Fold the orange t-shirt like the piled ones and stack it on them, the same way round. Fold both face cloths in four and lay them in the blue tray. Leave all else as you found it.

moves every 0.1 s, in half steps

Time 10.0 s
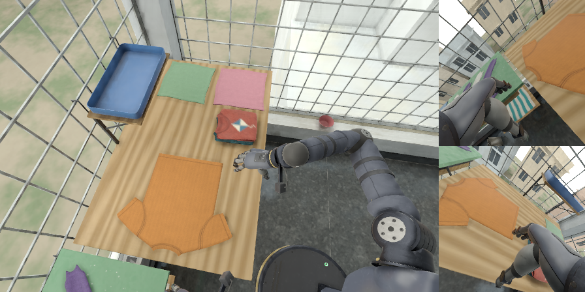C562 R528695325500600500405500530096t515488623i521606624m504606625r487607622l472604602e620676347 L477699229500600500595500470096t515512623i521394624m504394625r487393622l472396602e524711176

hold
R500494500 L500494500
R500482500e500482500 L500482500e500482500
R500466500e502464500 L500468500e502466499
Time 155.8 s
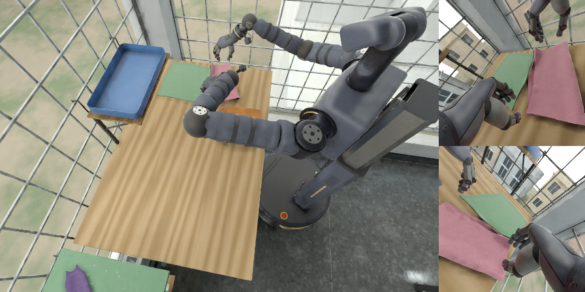C562 R504712494490600499401490488037t515521624i521573626m504573625r487574621l473575609e605692483 L492714437495600504569506428032t515477624i521430626m504429625r488430622l472427609e484641346

R528480495500496498500 L518500511499518498500
R533480494500494498500 L518500511499520498500e501492502
R535480492500494498500 L520500511499522498500
R539480493500494498500 L521502514498522500500
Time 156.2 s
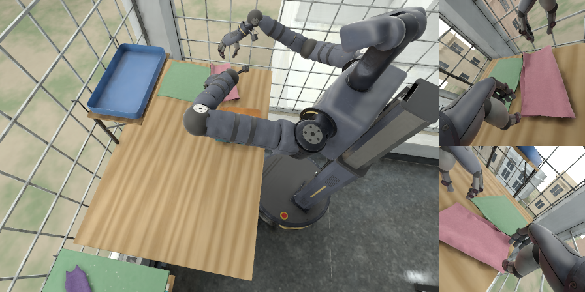C562 R511707493491600499402491485037t515520624i521573626m504573625r487574621l473575609e610692485 L496714440497600504558505418032t515477624i521430626m504429625r488430622l472427609e484640346

R543482492499492496500 L519504513498522500500
R546486491499492496500 L520504511499522498500
R546488489500492498500 L520502509499522498500
R550492490500494498500 L520504509498522500500
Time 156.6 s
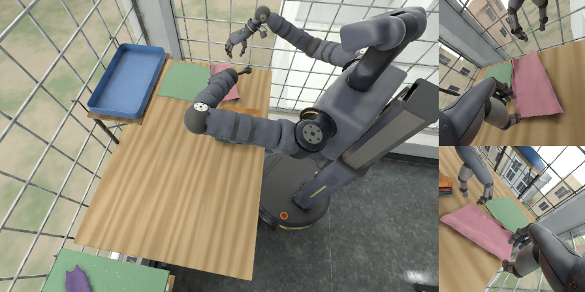C562 R520704491493600499402493479037t515520624i521573626m504573625r487574621l473575609e617693488 L500715442499600503543503410032t515477624i521430626m504429625r488430622l472427609e484640348

R554494489499494496500e544500513 L518504511498520500500
R556494490499492496500 L516506510498520500500
R557496488500492498500 L516512508498520500500
R559496486500492498500 L517520506498518500500e500502508
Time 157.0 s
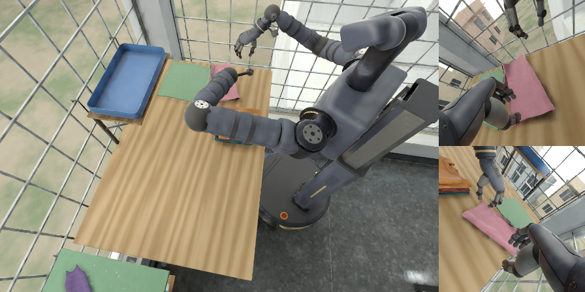C562 R533703489495600499404495474038t515520624i521573626m504573625r487574621l473575609e627693490 L504717445499600501529501404032t515477624i521430626m504429625r488430622l472427609e484640350

R559494486499492496500 L515526506500516500500e501506513
R559496488499492496500 L513530505500516500500
R559498488500494498500 L510532502498512500500
R559498486500494498500 L506528501499508498500
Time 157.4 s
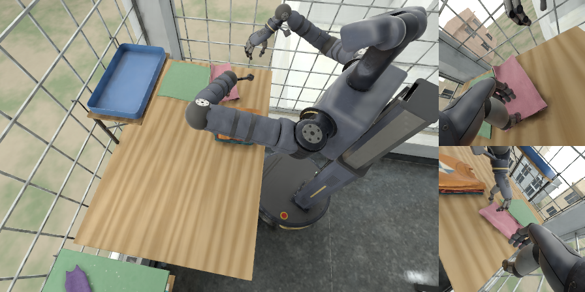C562 R546702486497600499405497469038t515520624i521573626m504573625r487574621l473575609e638694491 L507723446500600500518500402032t515477624i521430626m504429625r488430622l472427609e485642353

R557496486501494496500 L504522501
R555498487501494496500 L500518500
R551498488499494498500 L500512500
R548500490499494498500 L500510500
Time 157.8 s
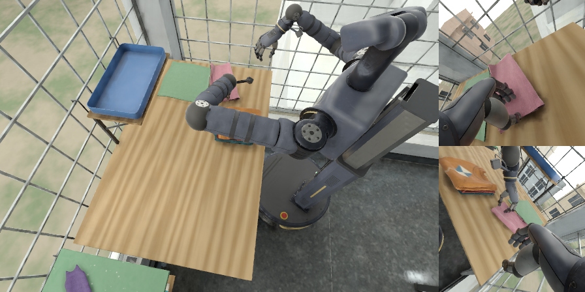C562 R558702483498600500406498465038t515520624i521573626m504573625r487574621l473575609e649693491 L507727446500600500516500401032t515477624i521430626m504429625r488430622l472427609e484644354

R544498491500496498500 L500510500
R540498490500496498500 L500508500
R534500490 L500506500
R526500494500498498500 L500506500
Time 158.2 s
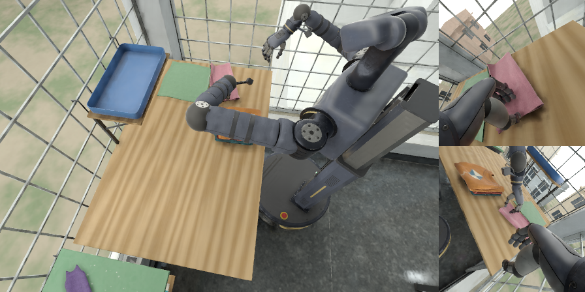C562 R567701481499600500407499462038t515520624i521573626m504573625r487574621l473575609e657692491 L507729446500600500516500401031t515477624i521430626m504430625r488430622l472427609e484646354

R515500498500498498500 L500506500i500499499
Lm501500500
L500506498500500500500
Li500498500
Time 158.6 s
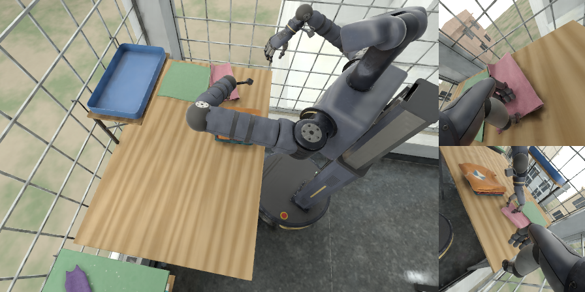C562 R569701481500600500408500461038t515520624i521573626m504573625r487574621l473575609e659691491 L507729446500600500516500401031t515477624i521430625m504430625r488430622l472427609e484646354

Lm500500501
L500504500t500496500i500501501m500503501r500505500l500504500
L500506500t500495500i500502501m500504500l500505500
Li500503501m500505500r500506500l500505500
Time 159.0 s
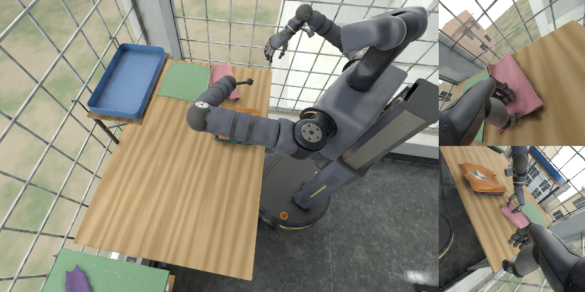C562 R569701481500600500408500461038t515520624i521573626m504573625r487574621l473575609e659691491 L507729446500600501516501401027t515474624i521431625m504432625r488434622l472431609e484646354

Lt500495500i500504500m500506500r500506500l500505500
Lt500496500i500505500r500506500l500505500
Lt500495500i500506500m500505500r500506500l500505500
Lt500495500i500505500m500506500r500506500l500505500
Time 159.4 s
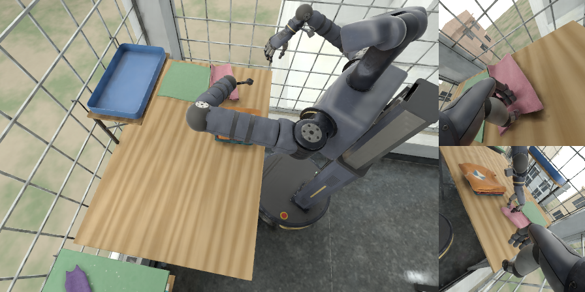C562 R569701481500600500408500461038t515520624i521573626m504573625r487574621l473575609e659691491 L507729446500600501516501401017t515470625i521437626m504438626r488441622l472437609e484646354

Lt500495500i500506500r500506500l500505500
Lt500495500i500506500m500506500r500506500l501506500
Lt500494500i500506500m500506500r500506499l501506500
Lt500494500i500507500m500506500r500506499l500506500
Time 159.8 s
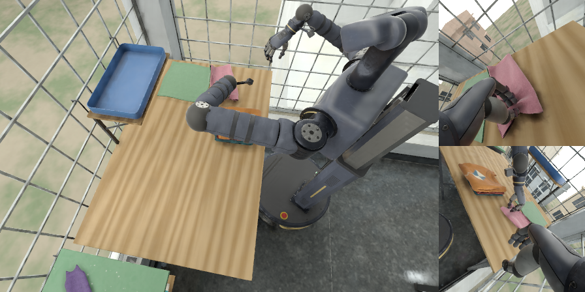C562 R569701481500600500408500461038t515520624i521573626m504573625r487574621l473575609e659691491 L507729446500600501516501401008t515466625i521442626m504443626r488448622l473444609e484646354

Lt500493499i500507499m500506499r500506500l500505500
Lt500495499i500508499m500507499l500505500
Lt500496499i500508498m500507499r500503500l500505500
Lt501493499i499504499m500502499
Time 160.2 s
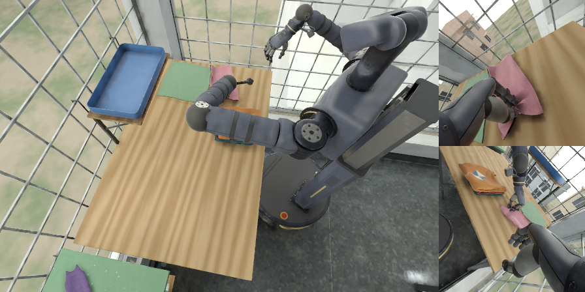C562 R569701481500600500408500461038t515520624i521573626m504573625r487574621l473575609e659691491 L507728446500600501516501401005t514467626i522447626m504447627r487452622l472450610e484646354

Lt502480494i499509496m500505497
Lt504467487i498515493m501508495
Lt505460480i498521490m501511494
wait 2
Lt505463481
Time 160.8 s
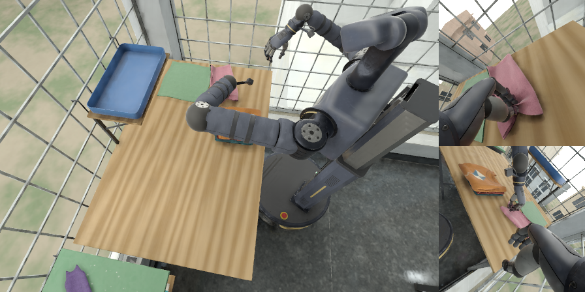C562 R569701481500600500408500461038t515520624i521573626m504573625r487574621l473575609e659691491 L507729446500600501516501401001t515463625i521446626m505447626r487453622l472451609e484646354

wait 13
L501506496
L501504494498502500500
L503502495
L506498491500502500500
L509496490500504500500
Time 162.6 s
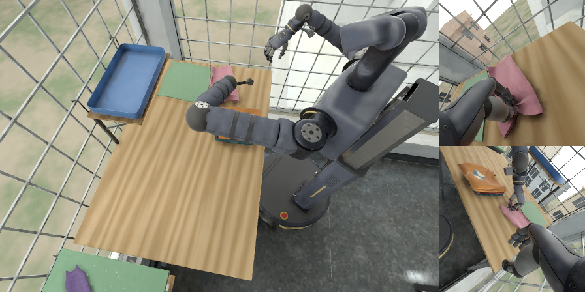C562 R569702481500600500408500461038t515520624i521573626m504573625r487574621l473575609e659691491 L508728445500600500515500401001t515462625i521446626m505447626r487453622l472451609e484646353

L511496490500504500500
L513494489500504500500
L514494487500506500500e501490496
L514496487500506500500
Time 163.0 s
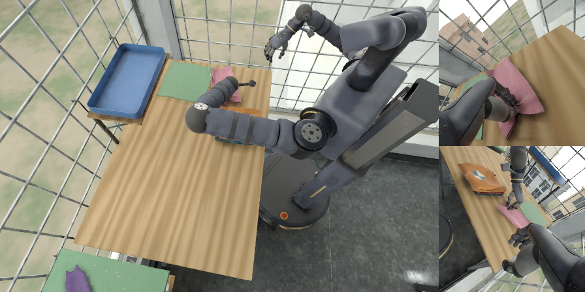C562 R569701481500600500408500461038t515520624i521573626m504573625r487574621l473575609e659691491 L511727443500600501511501401001t515462625i521446626m505447626r487453622l472451609e484644351

L516498486500506500500
L517498484498506500500
L517496484498506500500
L517498484500506500500
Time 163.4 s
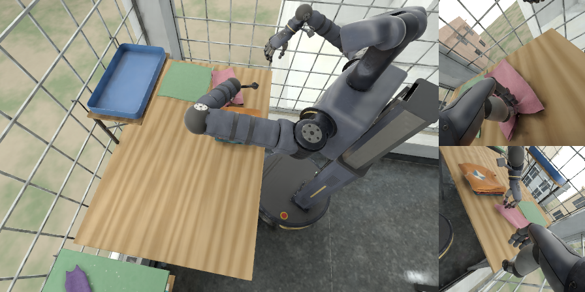C562 R569701481500600500408500461038t515520624i521573626m504573625r487574621l473575609e659691491 L514726439500600500507500400001t515462625i521446626m505447626r487453622l472451609e484643349

L516498486
L514500487500504500500
L511500490
L505500495500502500500
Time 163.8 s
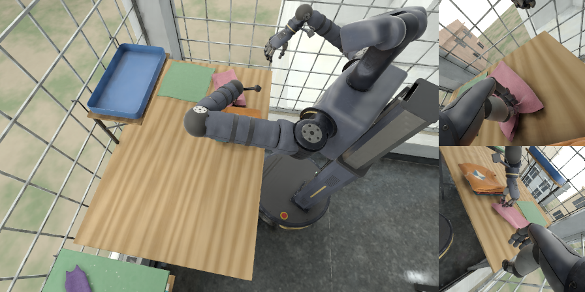C562 R569701481500600500408500461038t515520624i521573626m504573625r487574621l473575609e659691491 L517726437500600500504500400001t515462625i521446626m505447626r487453622l472451609e483644348

hold
hold
hold
L500496500
L500492502498498500500
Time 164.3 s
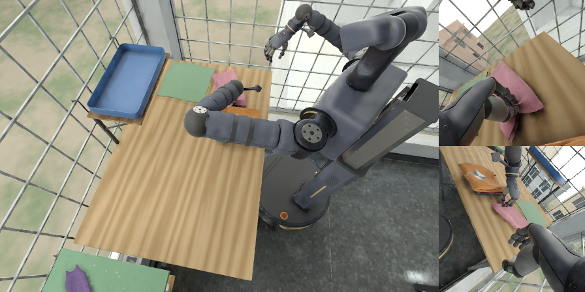C562 R569702481500600500408500461038t515520624i521573626m504573625r487574621l473575609e659691491 L517725437500600500504500400001t515462625i521446626m505447626r487453622l472451609e483643348

L499488506498496500500
L498486508498496500500
L498484508498494500500
L498484510498494501500
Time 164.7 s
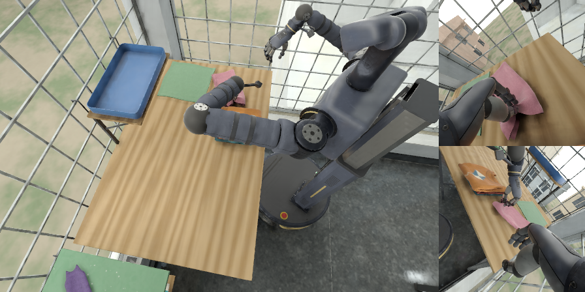C562 R569702481500600500408500461038t515520624i521573626m504573625r487574621l473575609e659691491 L517723438500600499508499400001t515462625i521446626m505447626r487453622l472451609e484642349

L497482514496494501500e505478514
L496480515496494499500e508476518
L496482517496496499500
L493482519494496500500
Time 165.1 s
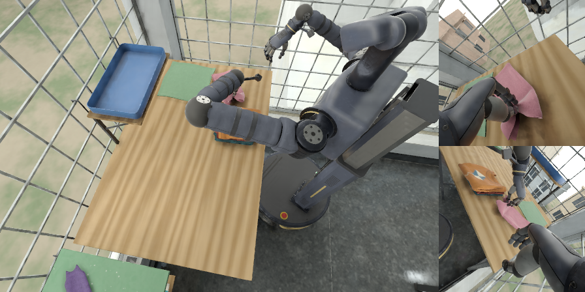C562 R569701481500600500408500461038t515520624i521573626m504573625r487574621l473575609e659691491 L516719442501600495511495401001t515462625i521446626m505447626r487453622l472451609e485637352

L493480521492496500500
L492476525492494498500
L492476531490494498500
L491478535488496499500
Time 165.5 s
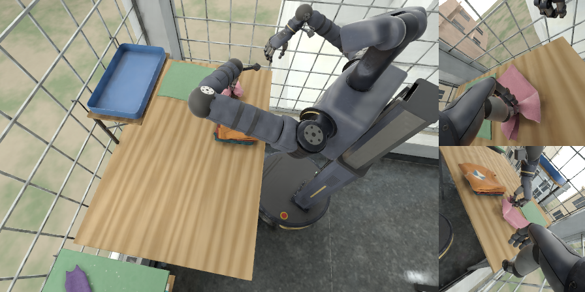C562 R569701481500600500408500461038t515520624i521573626m504573625r487574621l473575609e659691491 L514714447502599488515488402001t515462625i521446626m505447626r487453622l472451609e488634358

L489480536488496499500
L488482538488496499500
L488486538488498499500
L488494538488498499500e520500544
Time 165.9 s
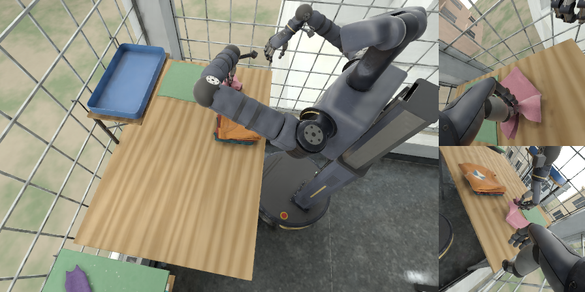C562 R569702481500600500408500461038t515520624i521573626m504573625r487574621l473575609e659691491 L511711455504598479517479404001t515462625i521447626m505447626r487453622l472451609e491632367

L488500538488496497500
L488504540488496497500
L488510540488496499500
L488514540488498499500
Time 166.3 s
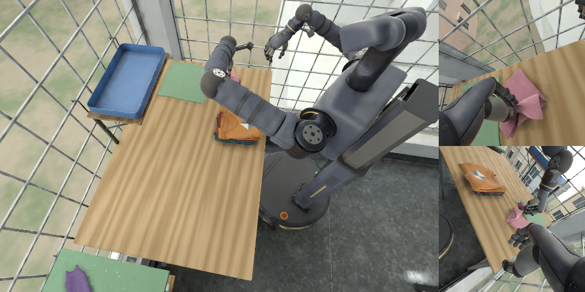C562 R569702481500600500408500461038t515520624i521573626m504573625r487574621l473575609e659691491 L509712464506595470519469407000t515462625i521447626m505447626r487453622l472451609e495635378

L490516539488498497500
L489516534490498498500
L491516529492498500500
L491516527492498500500
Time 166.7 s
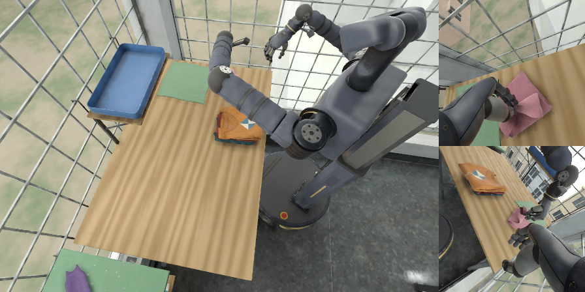C562 R569702481500600500408500461038t515520624i521573626m504573625r487574621l473575609e659691491 L507715470508593463520462410000t514462625i521447626m505447626r487453622l472451609e501642388

L494516523492500498500
L495516519492500498500
L494516517494500500500
L494518515496500501500
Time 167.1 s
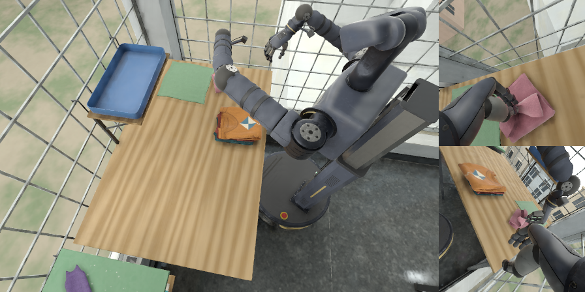C562 R569702481500600500408500461038t515520624i521573626m504573625r487574621l473575609e659691491 L505719475509590458519457412000t514462625i521447626m505447626r487453622l472451609e506647395

L497516514496500499500
L497516512496500499500
L498514508
L499514506498500500500
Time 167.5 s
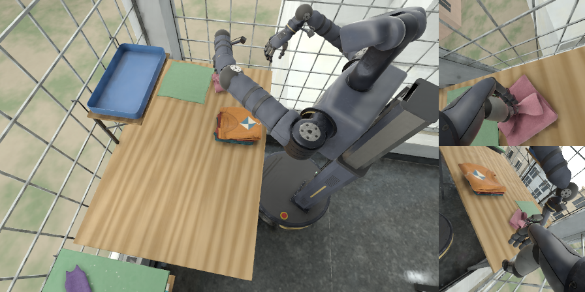C562 R569702481500600500408500461038t515520624i521573626m504573625r487574621l473575609e659691491 L505722477510589456519455413000t514462625i521447626m505447626r487453622l472451609e510652399

Re500498500 L497512505498500500500e514524512
L499510504498500500500e510524511
L500506502
hold
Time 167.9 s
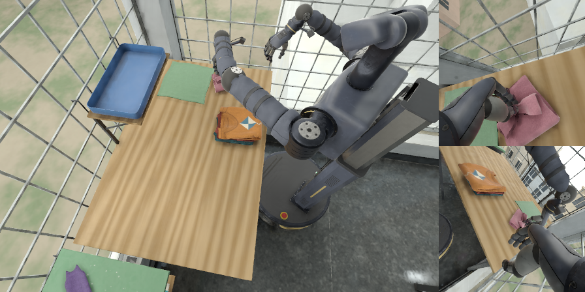C562 R569702481500600500408500461038t515520624i521573626m504573625r487574621l473575609e659691491 L505724478510589455519454414000t514462625i521447626m505447626r487453622l472451609e512655400

hold
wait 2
L500500500498500500500
Lt504467484i498518492m500509495r500498500l500498500
L501498502t502484493i499505497m500500498r500493500l499492501
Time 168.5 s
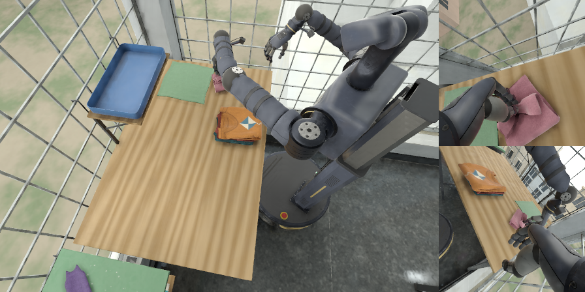C562 R569702481500600500408500461038t515520624i521573626m504573625r487574621l473575609e659691491 L505724478510588454519453414000t515462625i522447626m505447626r487453622l472451609e513656401

Lt501505499i499490500m499489500r499483500l499480501
L500498502t499512500i498484501m500489500r500485500l501481500e502506500
L500496502t500515500i498486499m500487500r501491500l501486499e500510498
L500496502i499492499m500493500r501493500l501495499e500512498
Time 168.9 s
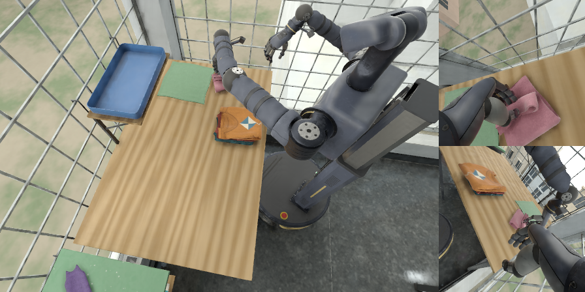C562 R569702481500600500408500461038t515520624i521573626m504573625r487574621l473575609e659691491 L505724478510588454519453414021t515470624i522434626m504436625r487437622l472431610e513657401

L500498502t500504500i499499499r500495500
L500498502m499500500
Lt500499500m500501500
Lt500499500
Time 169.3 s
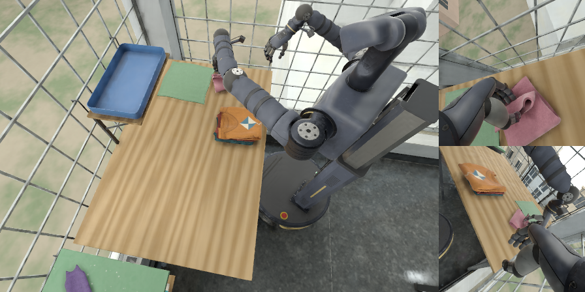C562 R569702481500600500408500461038t515520624i521573626m504573625r487574621l473575609e659691491 L505723479510588454519453414027t515474624i521433625m504433625r487432622l472430609e514658402

hold
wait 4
L498500500
hold
hold
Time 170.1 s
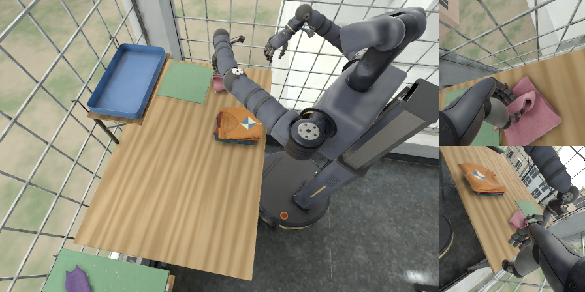C562 R569702481500600500408500461038t515520624i521573626m504573625r487574621l473575609e659691491 L504723479510588454519453414026t515474624i521433625m504433625r487432622l472430609e514658402

hold
hold
L500492500504500501500t500509500i500491500m500491500r500491500l500491500e488504491
L500486502508500502500t500513500i500487500m500487500r500489500l501489500
L498482501512500503500r500489500l501490500
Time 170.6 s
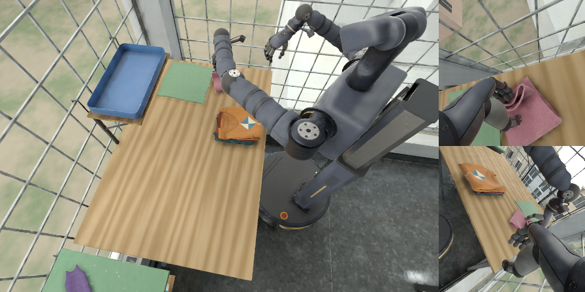C562 R569702481500600500408500461038t515520624i521573626m504573625r487574621l473575609e659691491 L504721479509590457519456412045t515483624i521423625m504423625r487423622l472421610e512658400

L498478500515500504500r500494500l500494499
L498478500517500504500e462498463
L499484498520500503500e461502459
L501492494522500504500e460494455
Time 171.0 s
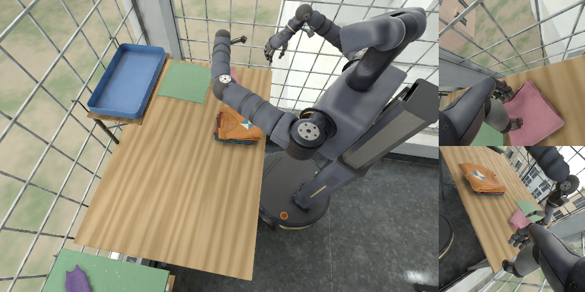C562 R569702481500600500408500461038t515520624i521573626m504573625r487574621l473575609e659692491 L504718479506595471521470407052t515487624i521420625m504420625r487419622l472417609e504657392

L503494488524500504500e459494452
L504496485524500504500
L504498483524500504500
L504498485519500505500
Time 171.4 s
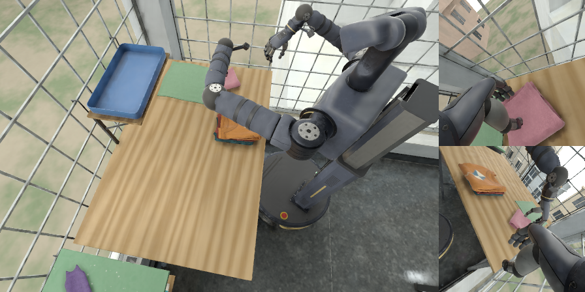C562 R569702481500600500408500461038t515520624i521573626m504573625r487574621l473575609e659691491 L504717477503599488521488403052t515487624i521420625m504420625r487419622l472417609e495656381

L503500486515500504500
L504500493
L503502497502500499500
L500500500
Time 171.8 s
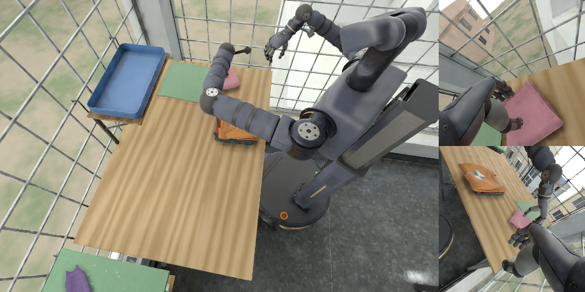C562 R569702481500600500408500461038t515520624i521573626m504573625r487574621l473575609e659691491 L505717476502600493522493403052t515487624i521420625m504420625r487419622l472417609e493656377

hold
L499500498t500495500i500504500m500504500r500504500l500506500
L501500490504498501500t500494500i500505500m500505500r500505500
L503500480506496501500m500505500r500505500
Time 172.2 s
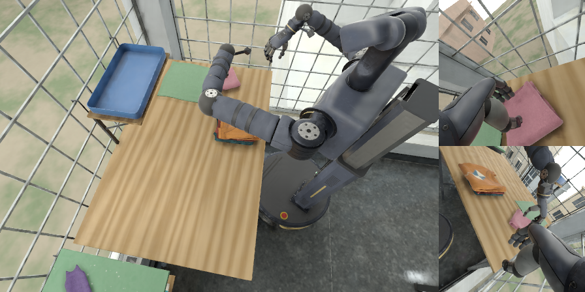C562 R569702481500600500408500461038t515520624i521573626m504573625r487574621l473575609e659691491 L505717474501600495523495403044t515483624i521423625m504424625r487423622l472422609e492656376

L506500470508496502500t500496500m500501500
L507502467512496503500t501489498i500505499m500502499
L507504467512496503500t500498500i500502500m500501500
L505504466512496503500t500493499i500505500m500503500e484502459
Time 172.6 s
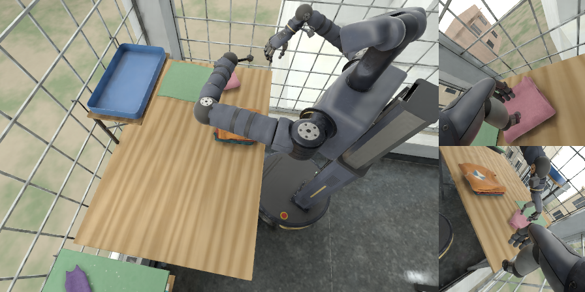C562 R569702481500600500408500461038t515520624i521573626m504573625r487574621l473575609e659691491 L506717468499600503526503403035t516476624i521427625m504426625r487425622l472423609e488657368

L505506466512496503500t499505501i500498501m500500501e487502464
L506508469512498503500
L507514473510498502500m500499500
L506520477510500502500
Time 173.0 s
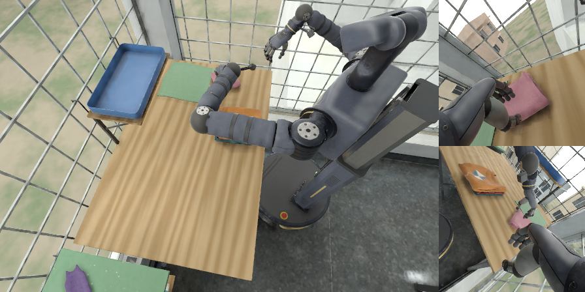C562 R569702481500600500408500461038t515520624i521573626m504573625r487574621l473575609e659691491 L507720462497599512527512405039t515480624i521426626m504426625r487425622l472423609e486659360

L504526483508500502500
L502526490506500501500
L501524496
L500522498
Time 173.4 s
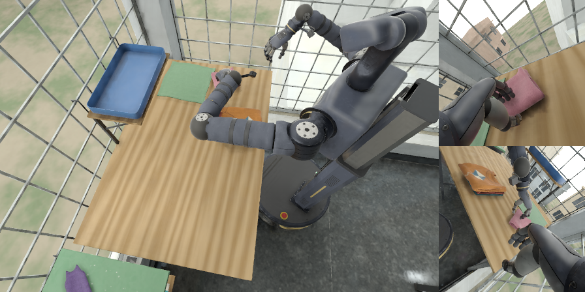C562 R569702481500600500408500461038t515520624i521573626m504573625r487574621l473575609e659691491 L508725460496599515527516405039t515480624i521425626m504426625r487425622l472423609e485664356

L500518500
L500514500
L500512498
L500510500
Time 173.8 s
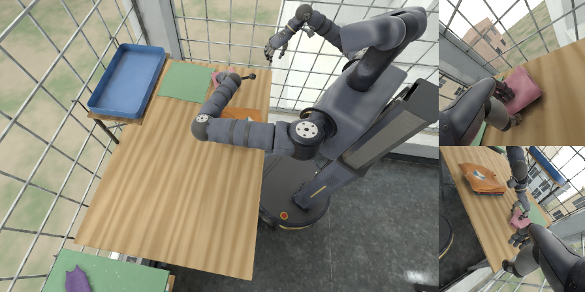C562 R569701481500600500408500461038t515520624i521573626m504573625r487574621l473575609e659691491 L508728460496599515527516405039t515480624i520425626m504426625r487425622l472423609e485666356

L500506500i501500499
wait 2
Li500501500
Lt500496500i500503500m500504500r500505500l500506500
L500502502t500495500
